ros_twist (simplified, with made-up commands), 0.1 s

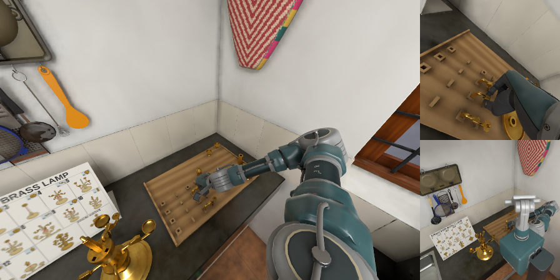R 435 -280 76, 0 1 -100, 100 -1 0, 0, tips 15 34 124, 16 54 126, 7 44 65, -10 41 58, -21 40 53. Base. Head -40 38. Camera 120 -62 700, 60 -50 -62, -64 -77 0

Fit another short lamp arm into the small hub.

twist: {linear: {x: 0.012, y: 0.076, z: 0.240}, angular: {x: 0.04, y: 0.04, z: 0.74}}
gripper: {position: 0.000}
thumb: {thumb_x: 0.000, thumb_y: 0.000, thumb_z: 0.000}
index: {index_x: 0.000, index_y: 0.000, index_z: 0.000}
middle: {middle_x: 0.000, middle_y: 0.010, middle_z: -0.007}
ring: {ring_x: 0.000, ring_y: 0.000, ring_z: 0.000}
little: {little_x: -0.002, little_y: 0.005, little_z: -0.012}
cmd_vel: {linear: {x: 0.000, y: 0.000}, angular: {z: 0.00}}
head: {pan: 0.00, tilt: 0.00}
